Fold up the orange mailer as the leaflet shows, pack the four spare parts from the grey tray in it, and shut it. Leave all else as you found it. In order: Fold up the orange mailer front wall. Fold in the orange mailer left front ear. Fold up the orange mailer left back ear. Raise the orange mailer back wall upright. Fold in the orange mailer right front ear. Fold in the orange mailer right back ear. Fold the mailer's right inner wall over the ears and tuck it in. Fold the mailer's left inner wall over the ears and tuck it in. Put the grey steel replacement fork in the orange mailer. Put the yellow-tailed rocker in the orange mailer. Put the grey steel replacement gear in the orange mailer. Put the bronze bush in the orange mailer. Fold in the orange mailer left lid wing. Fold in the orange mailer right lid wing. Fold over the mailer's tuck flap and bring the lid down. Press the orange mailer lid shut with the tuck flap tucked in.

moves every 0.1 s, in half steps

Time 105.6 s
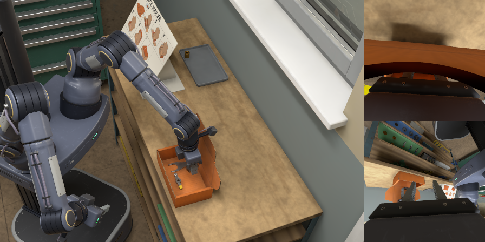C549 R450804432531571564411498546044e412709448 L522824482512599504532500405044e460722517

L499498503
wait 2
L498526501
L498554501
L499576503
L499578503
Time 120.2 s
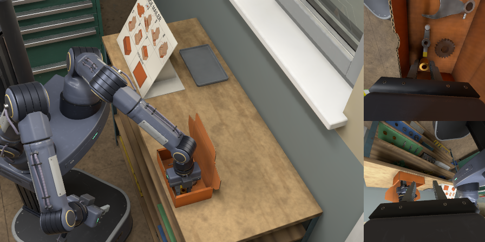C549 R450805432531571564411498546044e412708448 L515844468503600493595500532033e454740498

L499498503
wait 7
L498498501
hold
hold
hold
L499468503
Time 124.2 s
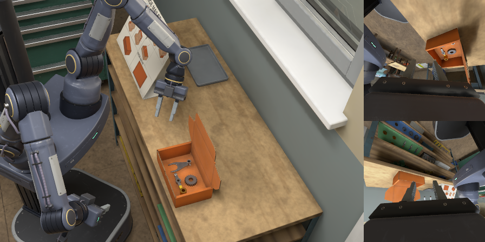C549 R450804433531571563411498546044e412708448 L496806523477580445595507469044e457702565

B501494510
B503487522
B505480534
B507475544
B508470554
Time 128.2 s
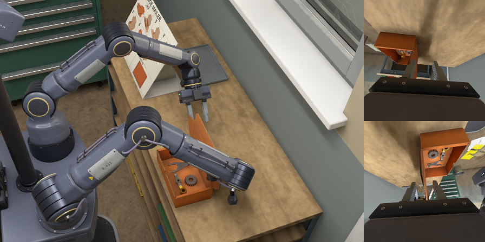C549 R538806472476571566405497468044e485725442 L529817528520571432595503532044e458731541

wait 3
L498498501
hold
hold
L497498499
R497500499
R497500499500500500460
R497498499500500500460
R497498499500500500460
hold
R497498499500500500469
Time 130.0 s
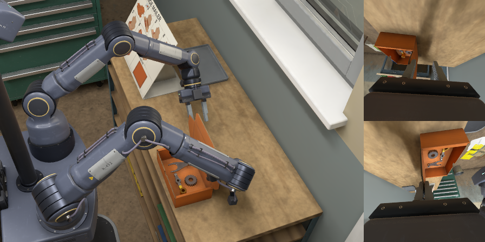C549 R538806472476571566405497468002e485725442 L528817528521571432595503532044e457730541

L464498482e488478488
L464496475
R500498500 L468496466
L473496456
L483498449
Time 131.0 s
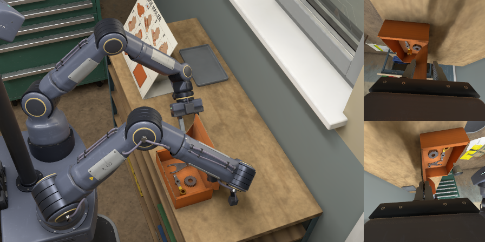C549 R538806471475571566405497468003e485725442 L522817510520571433595503531044e454723532

L514498484499500498460
L511498487
L509498492500500500469
hold
hold
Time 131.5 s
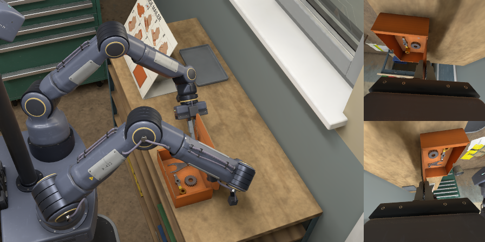C549 R538806471476571566405497468002e485725442 L525817507520571432595503531006e455724531

L499498498499498498500
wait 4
R497498502500500500540
R497498502500500500540
R497498502500500500540
R497498502500500500540
R497498502500500500540
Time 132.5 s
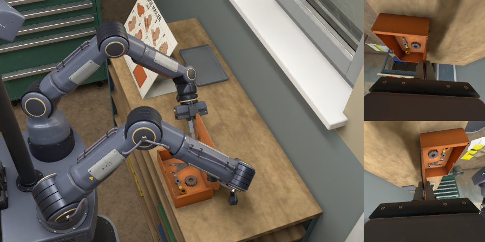C549 R538806472476571566405498468014e485725442 L525817507520571432595503531006e455724531

R497500499500500500530
hold
hold
R500488493
R505472478
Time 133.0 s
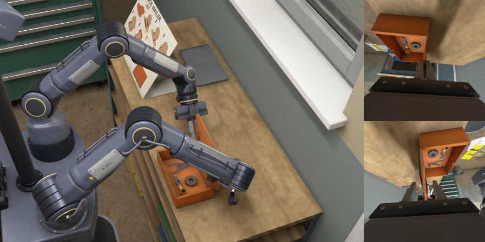C549 R538805471476571566405497468044e485725441 L525817507520571432595503531006e455724531

R513456459
R520444448
R536454452
R559478471
R560518487
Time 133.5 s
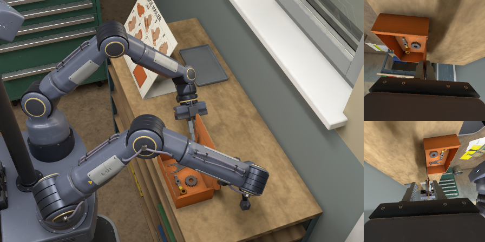C549 R547795461476571566405498468044e488727434 L525817507520571432595502531006e455724531

R535558495
R509578499e529548508
R497576499
R487552498
R471524494
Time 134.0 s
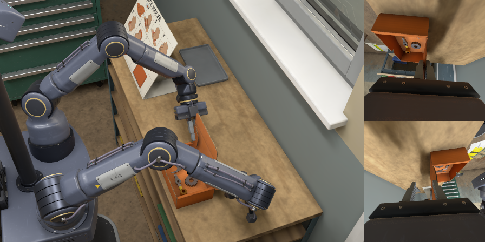C549 R551812460476570567405497468044e495738435 L525817507520571432595503531006e455724531

R460502496
R455498499
R453498508
R452498518
R457498529
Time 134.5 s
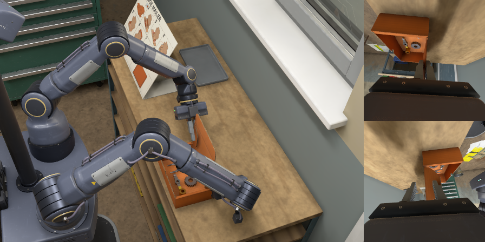C549 R541812461476571567405498468043e489729437 L525817507519571432596502530006e455724531

R465496535e482484525
R474496542
R484498547
R494498544500500500460
R500498531500500500460
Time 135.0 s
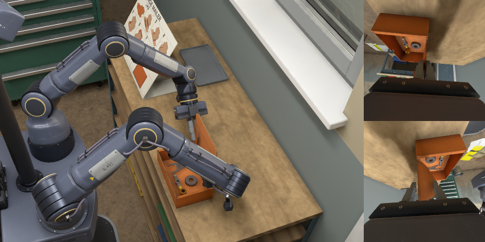C549 R535812471476571566405497468044e485726442 L525817507520571432595503531006e455724531

R502498522500502500460
R502498518
R501498513
hold
hold
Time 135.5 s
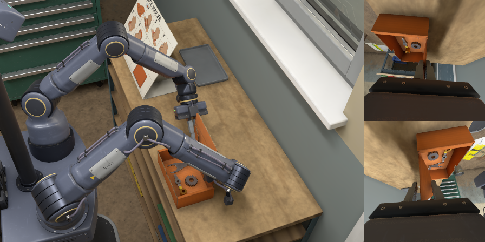C549 R536812475476571566405497468030e485726444 L525817507521571432595503532006e455724531

R499500498500500500470
hold
hold
hold
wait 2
R497498499500504500537
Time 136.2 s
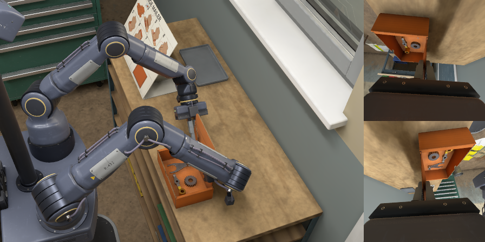C549 R536812475475571566406497467007e486727444 L525817507520571432595502530006e455724531

hold
hold
hold
hold
hold
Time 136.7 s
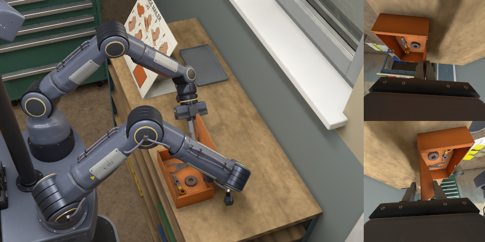C549 R536812475476571566405497468044e485726444 L525817507520571432595503531006e455724531

R501492495
R506480482
R511466468
R515456456
R516450450
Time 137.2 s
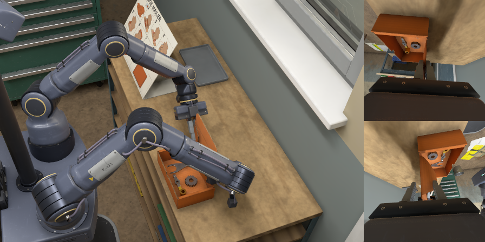C549 R539806469476571566405497469044e485725440 L525817507521571432595502531006e455724531

R518446445e506498475
R529446459493500497508
R547452485481498493500
R552458513472498489500
R540462534469500488500
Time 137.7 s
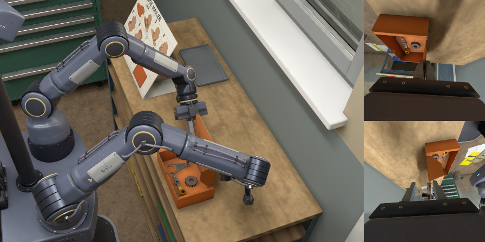C549 R549793462479579558405498468049e486725439 L525817507521571432595502531006e455724531

R518466552469500488500
R495478564469500488500
R480490571468500487500
R477496573468500487500e457498575
R475498571469500488500e460508576
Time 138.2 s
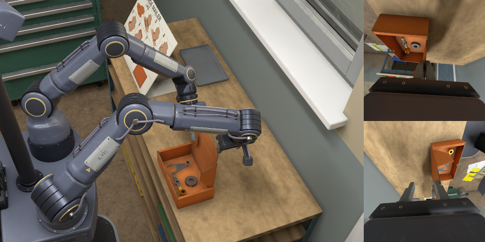C549 R548788478488594533405499469052e477723455 L525817507521571432595502531006e455724531

R474498569469500488500
R465498550476500491500 L497498499501500497500
R450496514 L494500501503500493500
R441498484497500499500 L491500501504500488500
R437502477 L490500499505498485500
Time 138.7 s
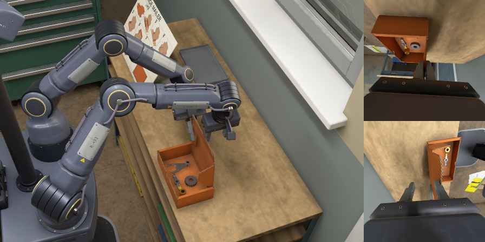C549 R538788487495598517405500469051e464720465 L524817507524571433595497530006e454722531

R438512479 L491500501505496485500
R437524477 L491500501506494482500
R440534478e462482502 L493500500506494480500
R443546479 L493500500507494477500
R449554482499498503497 L491500501508494474500e481486514
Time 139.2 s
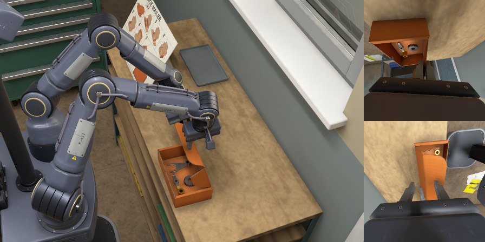C549 R524795483495598517405501469051e452713465 L521817506537569437593476528006e448718535

R457556484 L490500499508494474500
R471552487498500501491 L491500501507494477500
R480552491 L491502501505494478500
R490544495498500501489 L493500500505496481500
R495532496501500502500 L493500500502498485500
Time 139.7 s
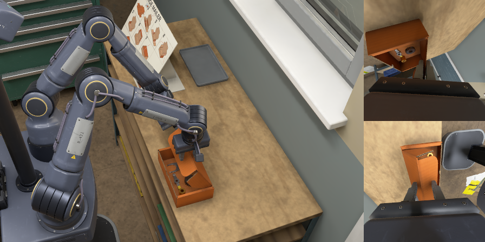C549 R517807480495599516405500468038e451713466 L519819505553563443585454527006e444716540

R499520498 L493500497501498490521
hold
R502508499500500500497
R500506500500500500496
R499506498
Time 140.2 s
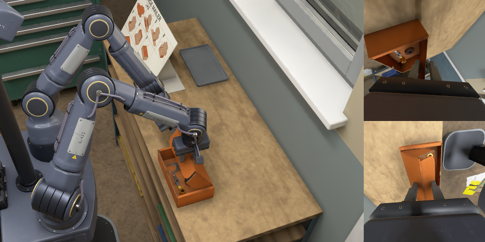C549 R518809480495599516405500468036e452713467 L518819505556561444582450527027e444716542

L499498498
L491488508
L475470525
R499506498501500502503 L461454540499502503500
L455446549496504512500
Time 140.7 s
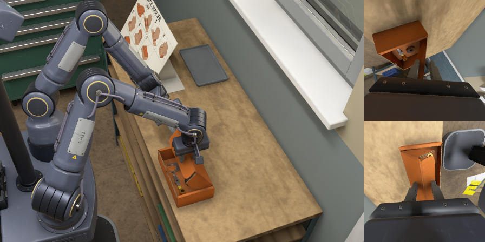C549 R517809480495599516405500468036e452713466 L514813510555562444583451527027e437712544

L476456545494506520500
L520478537492506529500
L553496526491508536540
L567508518492508537540
L567514506491508536540
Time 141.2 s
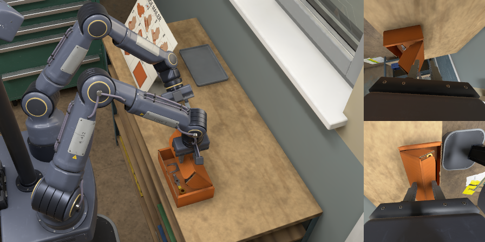C549 R517809480494598516405500468039e452714467 L520808519534569436594476524027e444715540

L566520497490506534540
L564528486490506534540
L557534475490508534540
L554542462493506530533
L557546451494504520500
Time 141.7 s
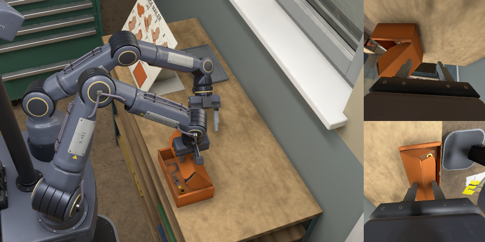C549 R517809480494598516405499468039e452714466 L536817515506570429598509518067e465740536

L554552443496502512500
L548558436
L538562428
L530564423
L514550435
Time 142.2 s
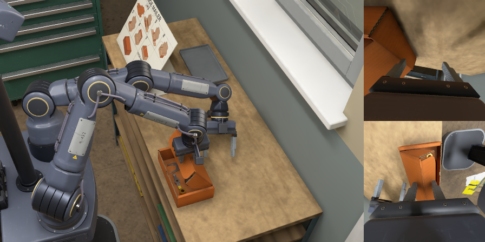C549 R517809480494598516405499468039e452714466 L548833498501569428597515517096e475764528

L492530453
L482512474e497478480
L487502489
hold
hold
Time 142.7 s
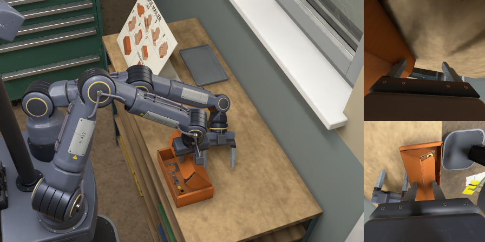C549 R517809480494598516405499468039e452713466 L546837492502569428597515517095e475762524

R493510500505500485500
R485520495509500473500 L493500497
R481526495513500464500e460472480
R481530495514500461500 L492500495
R485530498514500461500
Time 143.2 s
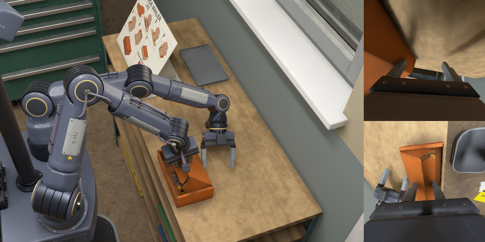C549 R513814479515596523408522469039e444707462 L546837491503569428597514517095e475762524

R487530498513500464500 L492502495
R493522500509500473500
R498512501506500482500
R502506503504500488500 L491502496
R504508507505500490500
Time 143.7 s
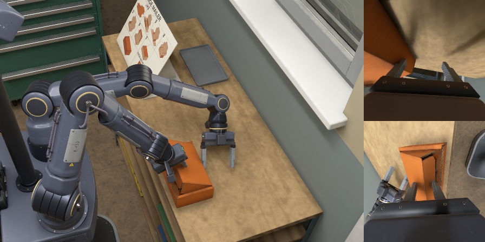C549 R510819478534589529414542471039e447702449 L546837492503569428597514518095e475762524

R504508507505500490500e552498435
R505504504505500490500e555500422
R496512498501500495500e567510410
R493516497e578522401
R504500502505500490497e575530393
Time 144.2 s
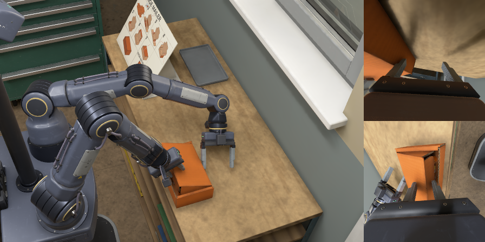C549 R509823477538587530416547471040e461704430 L546837492503569428597514518095e475762524

R508496502507500481500e572540400 L492500495
R507504500510500475500e575552424
R504514502511500472505
R499510503506500491500
R493502500498500515515
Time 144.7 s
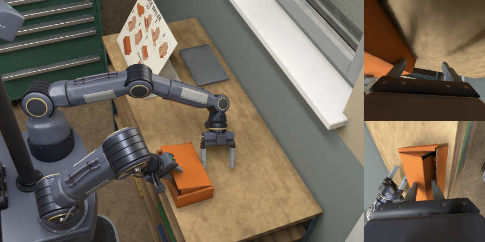C549 R508825477550579534424560474038e476713414 L546837491503569428597514517095e474761524

R490500499493500523500
R488500500494500520500 L495500499
R495498499496502516500 L498500501
R493500497496500516500e475484532
R495500499495500515504
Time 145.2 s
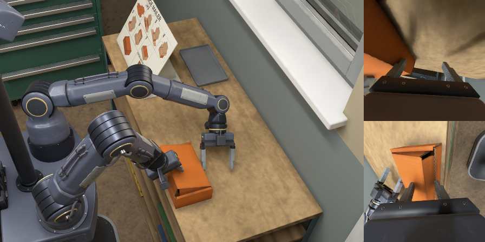C549 R506825476535589530415544471053e467707422 L546838491502569428597515517096e475762524

R496502500494502518500e512508493 L498498501
R493504500493502523500 L501498502
R489506497492500526500
R489510497491498531500
R489514497489498535500
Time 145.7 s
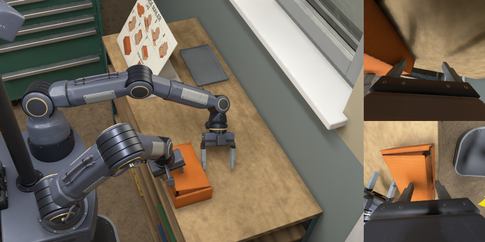C549 R505826476516596523408523469057e474712414 L546838491502569428597515517096e475762524

R492516498490500534500
R493516500492500529500
R496514500494500520500
R496512500496500512500
R497510499
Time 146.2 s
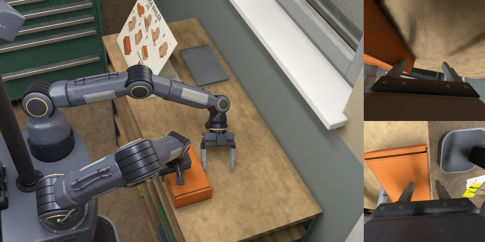C549 R504830476495598517405500468057e483720412 L546838491502569428597515517096e475762524

R497508499
hold
R497504499
hold
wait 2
R497480499e490490499 L508480521
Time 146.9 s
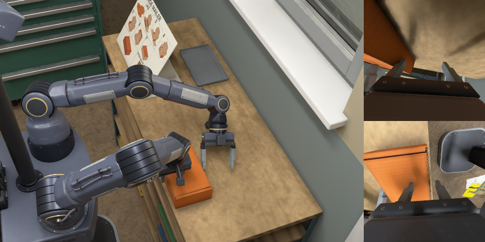C549 R504831476495598517405500468057e484721412 L546838491502569428597515517096e475762524

R496452498 L516456542
R496428490 L506432555
R493420476500500500540 L491416555
R489424460500500500540 L486406553
R488438449500500500540 L485414549
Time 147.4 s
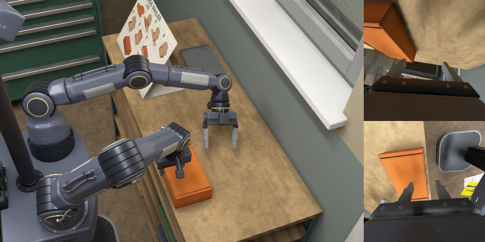C549 R503814471495598517405500468057e473713405 L547820504502569428597515517096e472755531

R490452452500500500540 L488428542
R493464465500500500531 L491448531
R496482482 L494472518
R497494495 L496490505
L497498499
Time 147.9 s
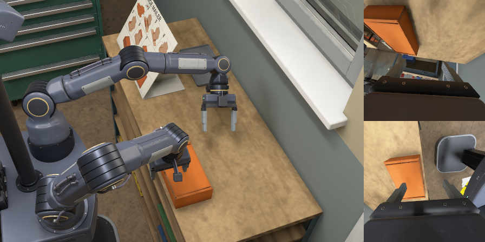C549 R502806463495598517405500468097e464709399 L545809511502569428597515517096e470750534

hold
hold
hold
hold
hold
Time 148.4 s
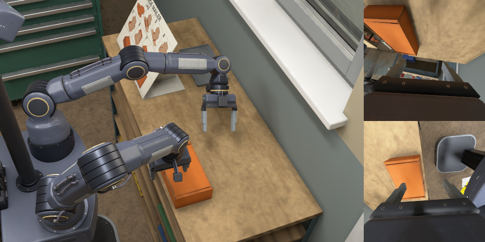C549 R502806463495598517405500468099e464709399 L545809511502569428597515517096e470750534

hold
hold
hold
hold
hold
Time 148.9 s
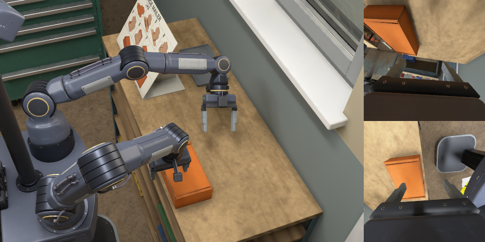C549 R502806463495598517405500468099e465709399 L545809511502569428597515517096e470750534

done
